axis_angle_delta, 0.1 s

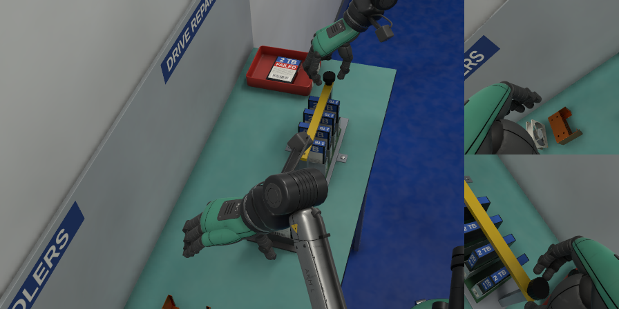R 489 -331 146, -1 0 -100, 91 42 -1, 36, tips 15 22 124, 24 72 125, 6 72 125, -10 40 66, -21 39 60. L 523 211 273, 0 0 -100, -100 0 0, 96, tips 15 12 123, 21 -106 124, 4 -106 125, -13 -107 122, -28 -104 102. Camera 304 638 1044, 27 -59 -76, -94 -32 -9

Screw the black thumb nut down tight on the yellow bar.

right position: 0.0 -0.1 0.0; rotation: 0.01 0.01 1.00 25.5; thumb: 0.0 0.0 0.0; index: 0.0 0.0 0.0; middle: 0.0 0.0 0.0; ring: 0.0 0.0 -0.1; little: 0.0 0.0 0.0
left position: 0.0 0.0 0.0
